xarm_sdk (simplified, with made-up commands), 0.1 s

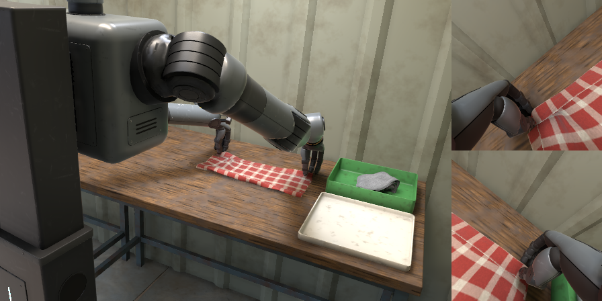R 757 -239 23, -1 1 -100, 100 8 -1, 8, tips 17 35 123, 25 59 124, 6 60 124, -14 63 123. L 732 91 24, -2 0 -100, -100 -6 2, 8, tips 16 -35 123, 25 -59 125, 6 -60 126, -14 -62 121. Base. Camera -494 -617 587, 81 45 -37, 51 -86 6
right.set_servo_cartesian([757.1, -239.3, 23.2, -179.4, -0.5, 94.7])
right.set_gripper_position(72)
right.move_thumb(17.3, 34.7, 122.6)
right.move_index(24.6, 59.1, 124.5)
right.move_middle(5.6, 59.7, 124.1)
right.move_ring(-14.0, 63.5, 122.8)
left.set_servo_cartesian([732.2, 91.0, 24.3, 179.0, 0.0, -86.4])
left.set_gripper_position(69)
left.move_thumb(16.5, -35.0, 123.3)
left.move_index(24.5, -58.9, 125.3)
left.move_middle(5.6, -59.9, 125.7)
left.move_ring(-13.9, -62.2, 121.3)
base.move(0.0, 0.0, 0.0)

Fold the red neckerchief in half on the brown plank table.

right.set_servo_cartesian([759.6, -238.0, 23.3, -179.5, -0.5, 94.8])
right.set_gripper_position(288)
right.move_thumb(16.8, 22.5, 123.5)
right.move_index(26.1, 71.2, 124.6)
right.move_middle(5.6, 70.7, 124.5)
right.move_ring(-14.1, 68.3, 121.0)
left.set_servo_cartesian([734.3, 90.4, 24.7, 179.1, -0.1, -86.5])
left.set_gripper_position(283)
left.move_thumb(16.9, -21.7, 123.7)
left.move_index(26.1, -70.9, 124.5)
left.move_middle(5.6, -69.7, 125.1)
left.move_ring(-14.3, -67.4, 121.2)
